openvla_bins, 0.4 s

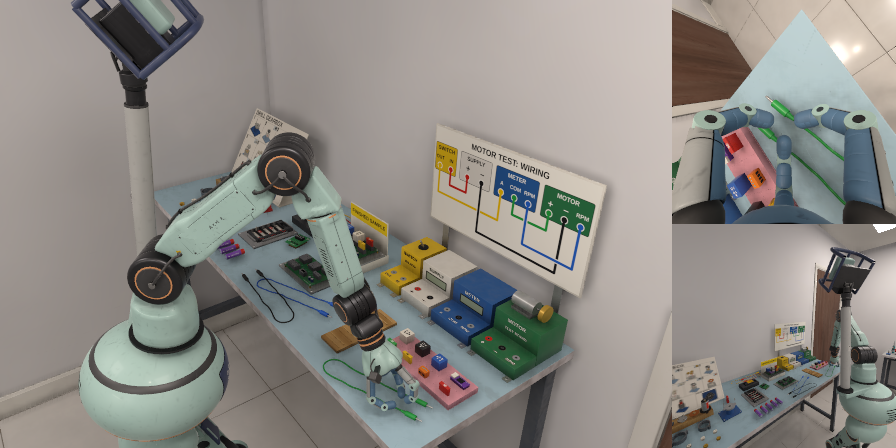R 147 398 1274, 43 89 13, -66 21 72, 26, tips 0 -21 133, 18 11 133, -19 11 133. Base. Camera 998, -2 -88 -48

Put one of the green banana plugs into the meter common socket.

132 134 130 127 124 126 47 128 128 128 128 128 128 128 128 128 128 128 128
